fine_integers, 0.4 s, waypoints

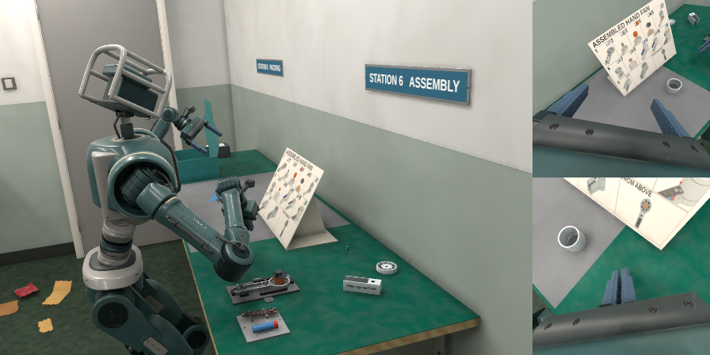R 374 -27 102, 34 42 -84, 77 -63 0, 4. L 350 421 315, 71 -40 -58, -68 -61 -41, 110. Base. Camera 46 -1464 694, 26 93 -28, 96 -29 -7
37369,-2705,10169,-25313,-12026,-7471,395,35001,42121,31535,-24186,13827,-14470,11000,0,0,0

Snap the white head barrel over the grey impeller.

37391,-2731,10156,-25302,-12015,-7479,697,35034,42093,31544,-24183,13824,-14463,11000,-191,2270,18
